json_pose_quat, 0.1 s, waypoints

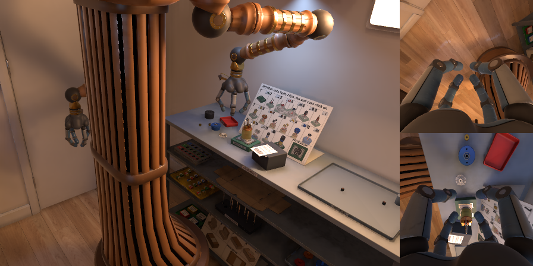R 495 -8 961, 1 1 -100, 70 -71 0, 70, tips 0 -45 178, 44 0 178, 0 44 178, -45 0 178. L -115 559 702, 0 0 -100, 98 17 0, 30, tips 0 25 179, 24 0 179, 0 -25 179, -25 0 179. Base. Camera -652 -1023 1589, 60 66 -45, 76 -65 5
{"right": {"position": [0.495, -0.008, 0.961], "rotation": [0.002, -0.926, -0.378, -0.004], "gripper": 0.070, "thumb": [0.000, -0.045, 0.178], "index": [0.044, 0.000, 0.178], "middle": [0.000, 0.044, 0.178], "ring": [-0.045, 0.000, 0.178]}, "left": {"position": [-0.115, 0.559, 0.702], "rotation": [0.000, -0.643, -0.766, 0.000], "gripper": 0.030, "thumb": [0.000, 0.025, 0.179], "index": [0.024, 0.000, 0.179], "middle": [0.000, -0.025, 0.179], "ring": [-0.025, 0.000, 0.179]}, "base": [0.000, 0.000, 0.000]}

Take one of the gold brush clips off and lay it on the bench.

{"right": {"position": [0.495, -0.048, 0.991], "rotation": [0.000, -0.926, -0.378, 0.001], "gripper": 0.072, "thumb": [0.000, -0.046, 0.178], "index": [0.045, 0.000, 0.179], "middle": [0.000, 0.046, 0.179], "ring": [-0.046, 0.000, 0.179]}, "left": {"position": [-0.115, 0.558, 0.702], "gripper": 0.029, "index": [0.025, 0.000, 0.179], "middle": [0.000, -0.024, 0.179], "ring": [-0.024, 0.000, 0.179]}, "base": [0.001, 0.001, 0.000]}
